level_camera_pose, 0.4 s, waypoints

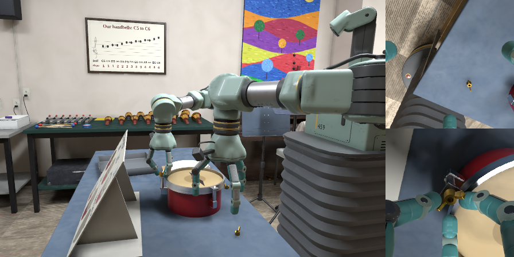R -102 332 930, 0 100 1, 100 0 7, 22, tips 0 -19 146, 16 10 147, -16 10 147. L 78 267 599, 0 100 0, -96 0 28, 119, tips 0 67 147, 59 -34 147, -59 -34 147. Base. Camera 462, 0 18 98, 100 -2 0
R474583482500600501600500507022t500500500i500500500m500500500 L520567400500600500404500528119t500500500i500500500m500500500 B500500500

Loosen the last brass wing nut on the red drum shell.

R475583485500600500534500594021t500501500i501498500 L520567400500600500404500528120
